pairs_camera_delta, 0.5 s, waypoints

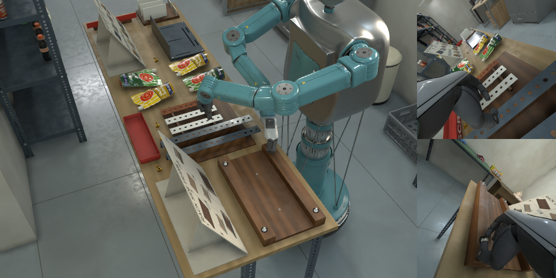R 247 42 1783, 3 77 64, -3 64 -77, 5, tips 18 33 107, 18 62 108, 6 44 74. L -10 -96 1824, 7 78 63, 38 56 -74, 12, tips 18 -22 117, 20 -54 111, 5 -45 84. Base. Camera 2178, -3 -71 -70

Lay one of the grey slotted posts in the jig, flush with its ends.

R: grip=+1 thumb thumb_x=+0 thumb_y=-1 thumb_z=-1 index index_x=+0 index_y=+0 index_z=+0 middle middle_x=+0 middle_y=+0 middle_z=-1 | L: grip=+19 thumb thumb_x=-3 thumb_y=+21 thumb_z=+7 index index_x=+0 index_y=+6 index_z=+4 middle middle_x=+0 middle_y=-2 middle_z=+13 | base forward=+0 left=+0 turn_left=+0.0
